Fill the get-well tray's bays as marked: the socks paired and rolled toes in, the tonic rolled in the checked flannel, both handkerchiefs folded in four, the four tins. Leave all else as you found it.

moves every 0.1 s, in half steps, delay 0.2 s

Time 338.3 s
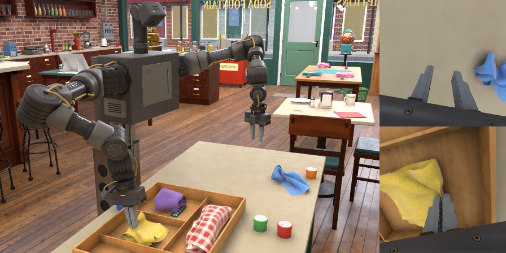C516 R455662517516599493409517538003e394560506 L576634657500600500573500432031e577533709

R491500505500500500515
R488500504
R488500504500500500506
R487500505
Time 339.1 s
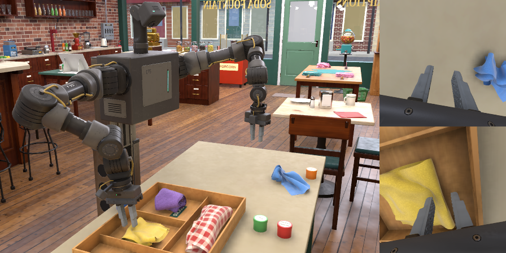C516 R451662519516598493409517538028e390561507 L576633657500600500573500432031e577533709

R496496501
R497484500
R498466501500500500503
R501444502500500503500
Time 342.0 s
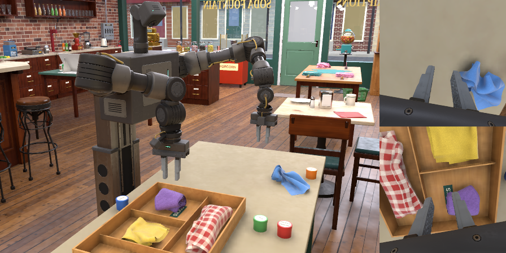C516 R486627533499600500406500533028e437537506 L583634652499600499590501457028e577535706

R553498532500518500500e557482521 L531504478500464500500
R553498529500518497500e558474528 L530504477498464501500
R555498531499520498500 L532506475497464500500
R556498532500520500500 L532508475499464498500
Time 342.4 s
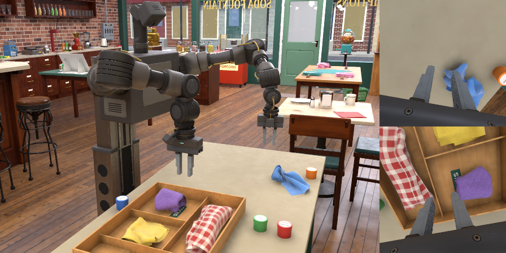C516 R497626540499600500410499544028e450535510 L589635647499600498598501482028e578537702

R556498532500522500500 L532510475499464498500
R557500531502522499500 L532512473499464498500
R556502530500524500500 L530514474498464497500
R556502530500524500500 L530514474498464497500
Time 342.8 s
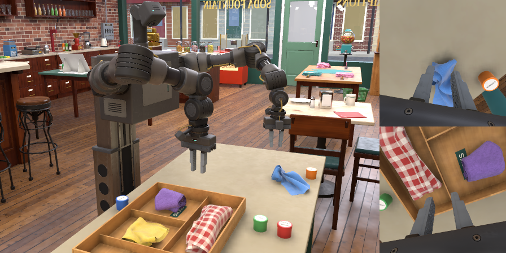C516 R509626546499600499418500557028e462532516 L596636642500600497600501508028e578541697

R555502531499526498500 L530518474496464498500
R555502531499528498500e547502534 L530520474497464500500
R556504530500530500500e548506536 L529524472499464498500
R556506530502530499500e547508537 L529526472498464497500
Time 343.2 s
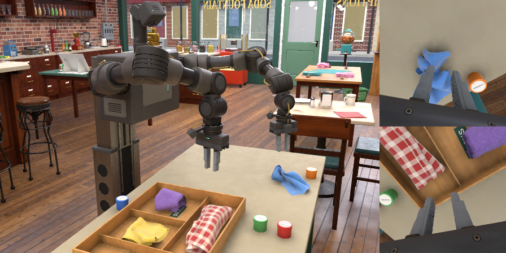C516 R520626552499600499429500570028e473534523 L602640637502600496594500533028e577546691

R555506528502530499500 L529528472498464497500
R555506528499530498500 L529528472496464498500
R551506526499530498500 L527526473496466498500
R542506521500524500500 L521522478499472498500
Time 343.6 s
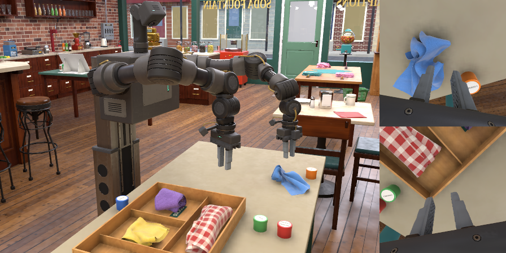C516 R533627559500600500448500586028e485536532 L609646630504600495580500559028e575554681

R530502515500518500500 L513514485499480498500
R513500507 L507506492
hold
R500500500 L500500500
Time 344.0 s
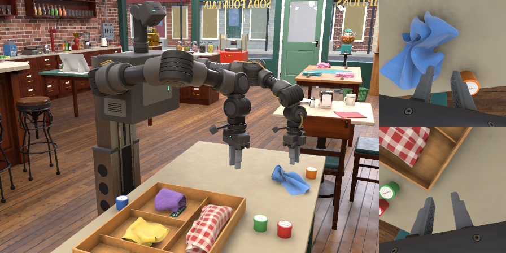C516 R541629562499600500462500592028e490538537 L613650626505600494569500572028e573558676

R500500500
hold
hold
hold
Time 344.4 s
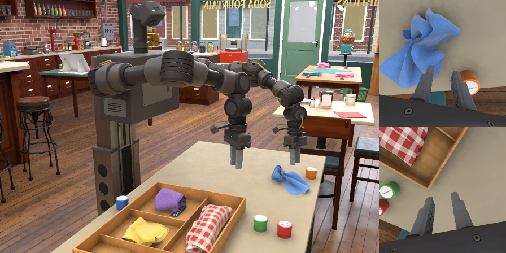C516 R541629563500600500462500593028e491538538 L613650626506600494568500573028e573559675

R499498498
hold
hold
hold
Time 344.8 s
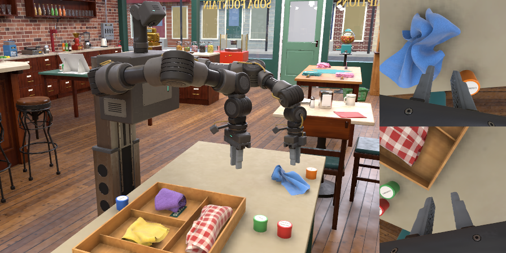C516 R541628563500600500462500593028e490538537 L613650626506600494568500573028e573559675

L504504502500498500495
L507508502500496500490
L512516503
L514520502502498499496
L514522502500498500500
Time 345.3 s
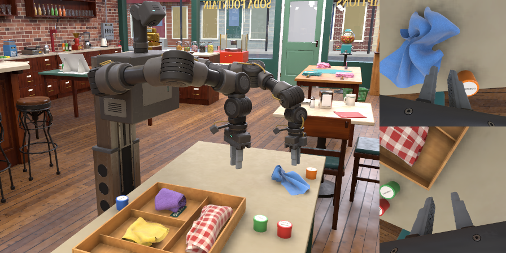C516 R541628563500600500462500593028e490538537 L615652627506600494567500574018e573561674

L512522503500496500500
L511524504
L508526501
L503528500
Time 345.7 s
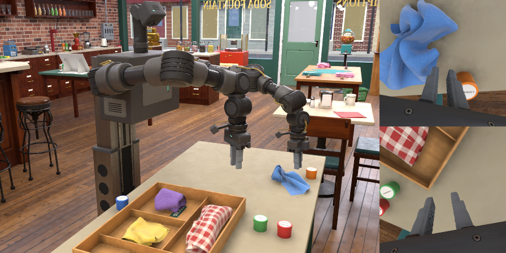C516 R541628563500600500462500593028e490538537 L617656627506600495566500576014e571565670

L500528500
L500526500
L500528500
L498524497
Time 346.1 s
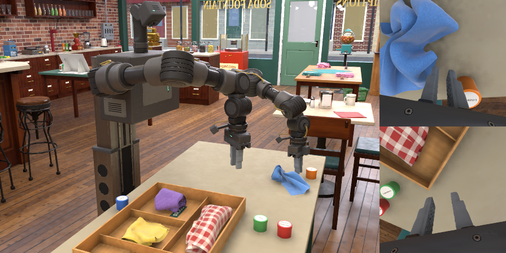C516 R541628563500600500462500593028e490538537 L618662627506600495566500575014e569569668

L493524495500500500503e494514492
L490516487
L486508483500500500508
L483502478
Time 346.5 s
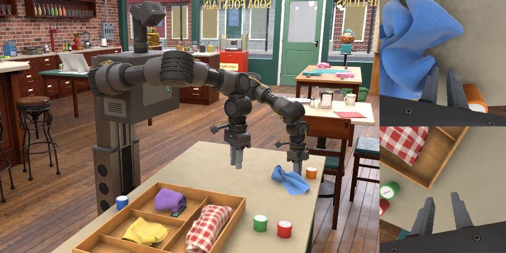C516 R541628563500600500462500593028e490538537 L617667626506600495566500576015e568573666

L481500479499500498503
L485500484
L491498489
L495500494
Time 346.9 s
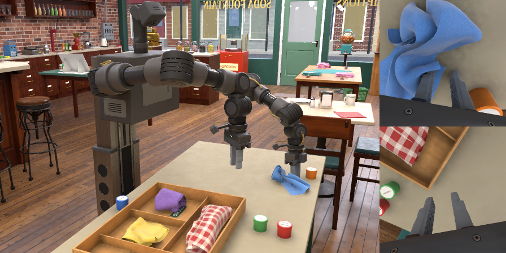C516 R541628562500600500462500593028e490538537 L614667622506600494566500575025e567573665

hold
hold
hold
hold
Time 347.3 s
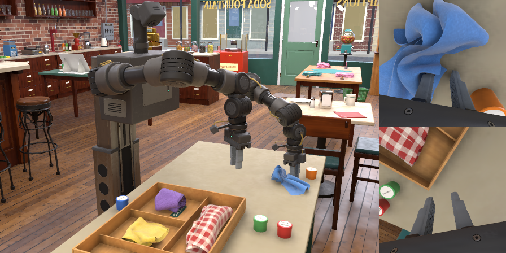C516 R541628563500600500462500593028e490538537 L613667621507600494566500575025e566573664

hold
L500498500500500503497
L499496498498500504493
L498496497494500505500
L498498497492500506487
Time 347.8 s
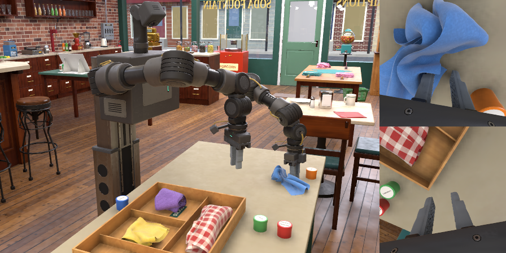C516 R541628563500600500462500593028e490538537 L613667621505600494566501575025e566573664

L498498497492500506500
L495500494494500505497
L495500494495500504500
L496502495495500504500
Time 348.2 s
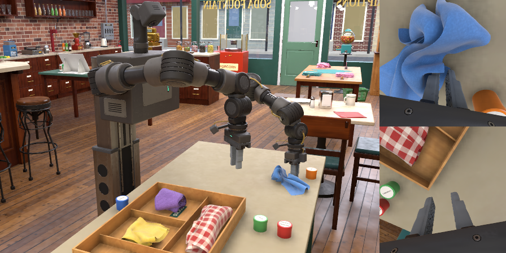C516 R541628563500600500462500593028e490538537 L612667620501599489565507575007e567573665

L499502498
L500504500
L500504500
L498504501500500500503
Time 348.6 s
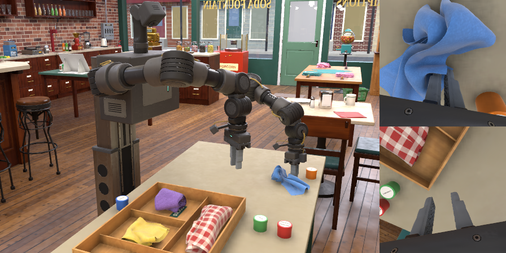C516 R541628563500600500462500593028e490538537 L612667619499599486565511575006e567574666

hold
hold
L501504502500500500497
hold
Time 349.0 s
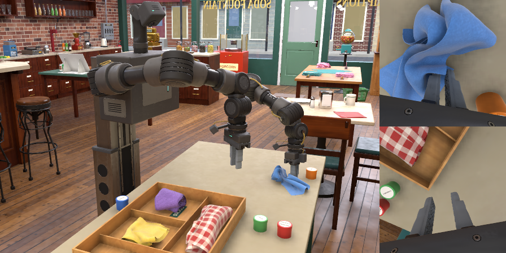C516 R541628563500600500462500593028e490538537 L612667619500599486565511575009e567574666

hold
L497504500500500500507
hold
hold
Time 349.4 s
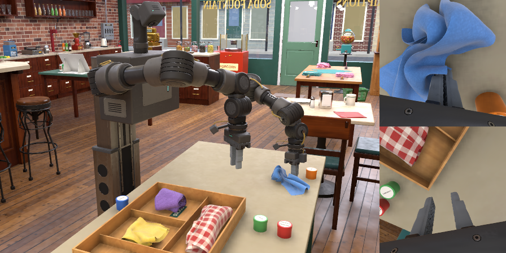C516 R541628563500600500462500593028e490538537 L612667619500599486565511575006e567574666

hold
hold
L500500500
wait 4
L500500500
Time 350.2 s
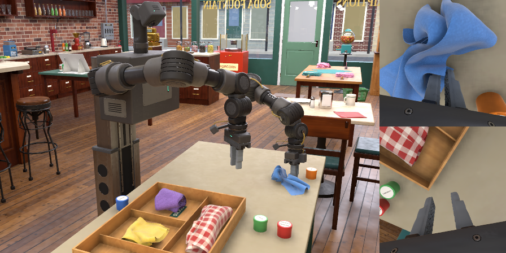C516 R541628563500600500462500593028e490538537 L612667619500599486565511575008e567574666

hold
hold
L500500500500500500505
L500502500
L498504501
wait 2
L501504502
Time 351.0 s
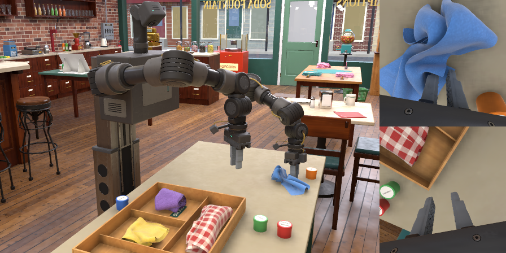C516 R541628563500600500462500593028e490538537 L612667619500599486565510575013e567574666

hold
hold
hold
hold
hold
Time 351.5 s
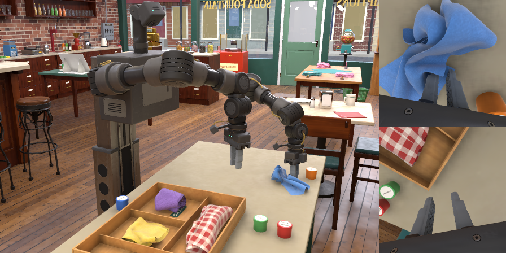C516 R541628563500600500462500593028e490538537 L612667619500599486565511575013e567574666

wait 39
L498504501500500500504
hold
hold
hold
L501504502501500502505
hold
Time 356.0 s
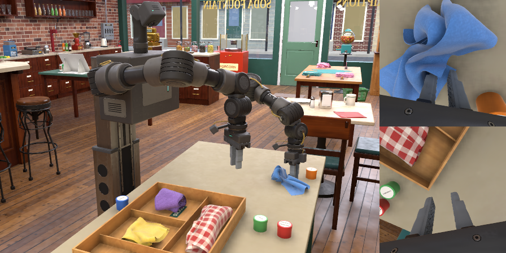C516 R541628563500600500462500593028e490538537 L611667619500599486565510575017e567574666

L500504500500500500505
hold
hold
hold
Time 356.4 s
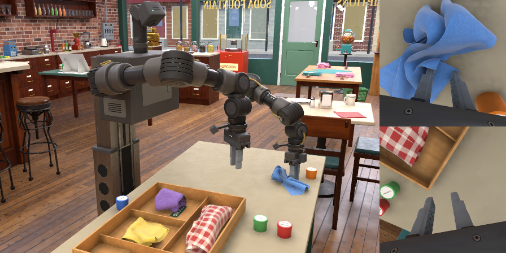C516 R541628563500600500462500593028e490538537 L612667619500599487565510575027e567574666

hold
L500506500505500496500
L500506500509500493500
L500506500511500491500
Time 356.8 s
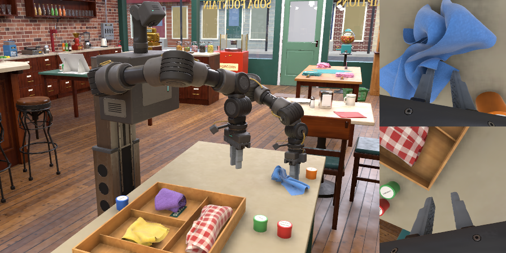C516 R541628563500600500462500593028e490538537 L612667619500599487565510575026e567574666

L500506500510500490500
hold
hold
hold
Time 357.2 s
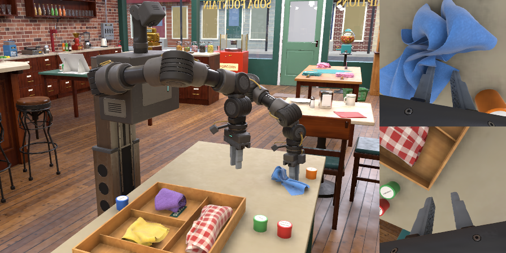C516 R541628562500600500462500593028e490538537 L612667619506600494565500576027e565574663

hold
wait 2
L500504500501500502494
L501504502
L501504502502500499490
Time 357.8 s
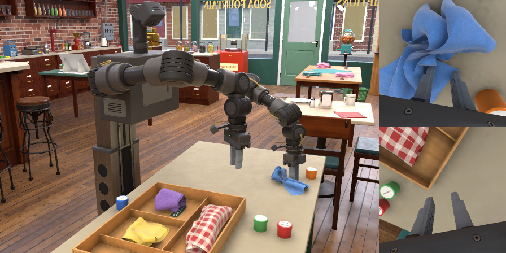C516 R541628563500600500462500593028e490538537 L612667619506600494565500576027e565574662

L504504505502500499490
L504504505502500499491
L504504505
L504504505500500500493
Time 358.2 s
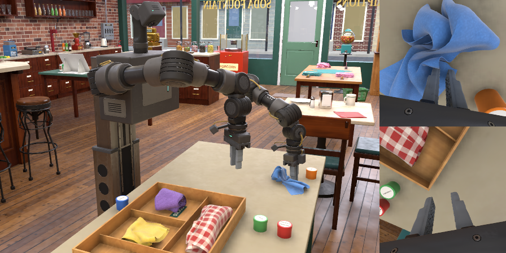C516 R541628562500600500462500593028e490538537 L612667620506600495565500576011e565574662

L505506506
hold
L501504504
hold
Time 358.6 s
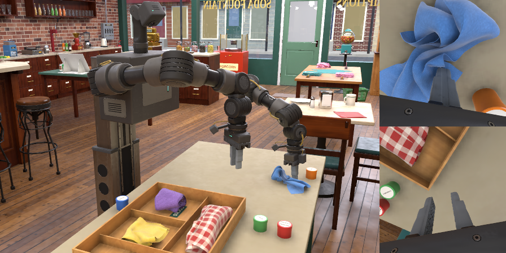C516 R541628563500600500462500593028e490538537 L613667620506600495565500576000e565574662

L501506502
hold
hold
hold
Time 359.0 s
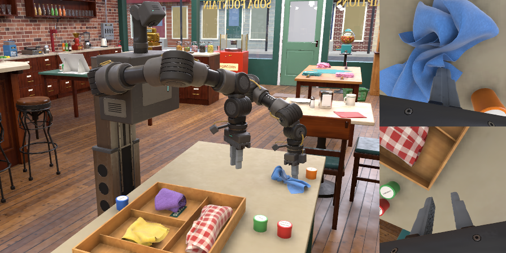C516 R541628563500600500462500593028e490538537 L613667621506600494565500576000e565574662

L501504502
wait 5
L498502501500502500500
L498500501500506500500
L500496500502512499500
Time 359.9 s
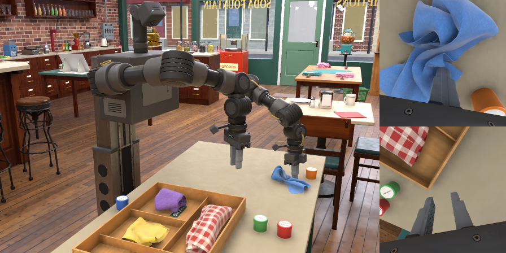C516 R541628563500600500462500593028e490538537 L613667621506600495565500576000e565574662

L501494502502516499510
L502494503500520500500
L505498506500524500518
L508498507500524500500
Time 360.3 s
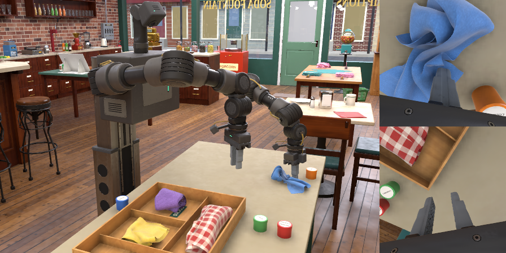C516 R541628563500600500462500593028e490538537 L613667621506600495572499570003e566573663

L509500508500522500504
L507498505500518500500
L504500505501514502500
hold
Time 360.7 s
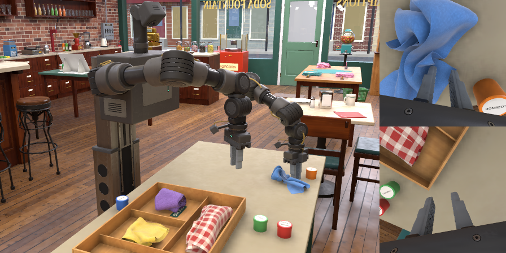C516 R541628563500600500462500593028e490538537 L615667623505600494582500557022e566573664

L500500503500502500500
L500500500
hold
hold
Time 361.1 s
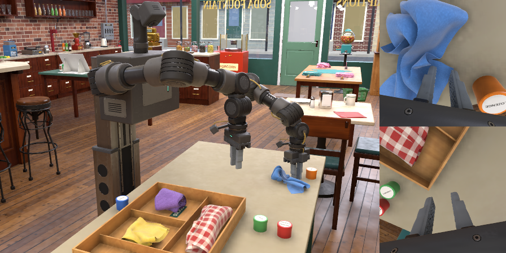C516 R541628562500600500462500593028e490538537 L615667623504600494585500553022e566573663

hold
L500504500
L500508500
L498510501
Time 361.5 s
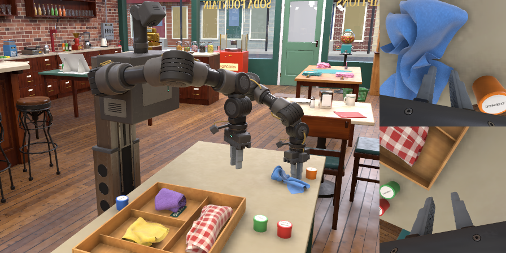C516 R541628563500600500462500593028e490538537 L615667623504600494585500553022e566573663

L499508498
L500510500
hold
hold
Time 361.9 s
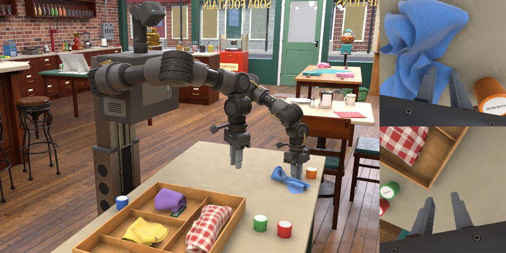C516 R541628563500600500462500593028e490538537 L615668623504600494585500553022e565574663

L500504500
L497498500498500501500
L495496497
L492496493
L493500495
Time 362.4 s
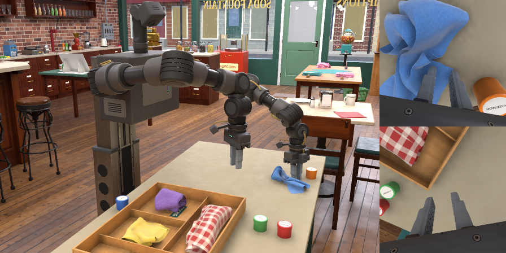C516 R541628563500600500462500593028e490538537 L615667623503600493585501553022e566574663

L499504498
L500508500
L500510500
hold
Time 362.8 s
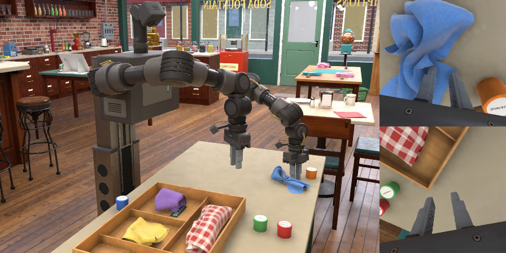C516 R541628563500600500462500593028e490538537 L614667622503600493585501553022e566574663

hold
hold
L500510500500500503500
hold
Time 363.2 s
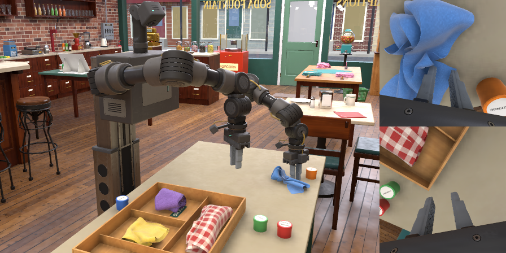C516 R541628563500600500462500593028e490538537 L614667622503600493585501553022e566574663

hold
hold
L500510500498502501500
hold
hold
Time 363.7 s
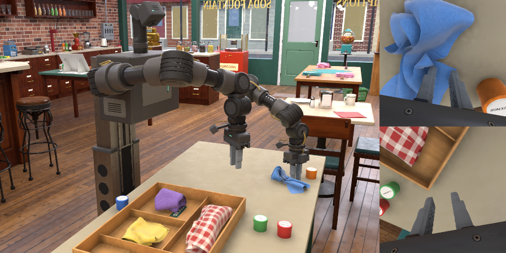C516 R541628563500600500462500593028e490538537 L614668622502600493585502553022e565575662

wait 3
L500508500500500500493
hold
L500510500
L500510500500500500492
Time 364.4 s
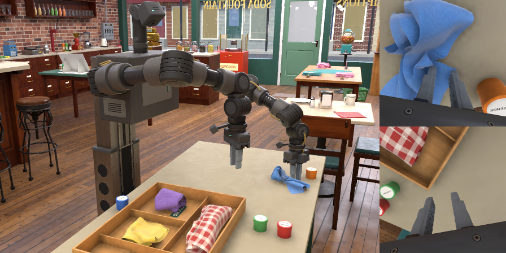C516 R541628563500600500462500593028e490538537 L614667622502600492585503553022e565575662

hold
L497510500501500502507
hold
hold
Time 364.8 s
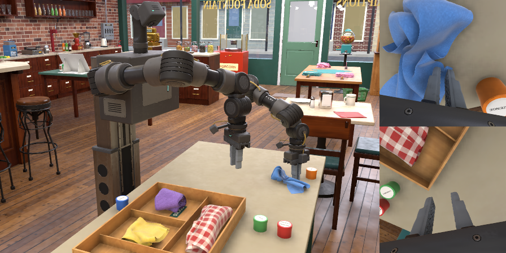C516 R541628563500600500462500593028e490538537 L614668622502600492585502553009e565575662

hold
hold
L498510501498500501494
hold
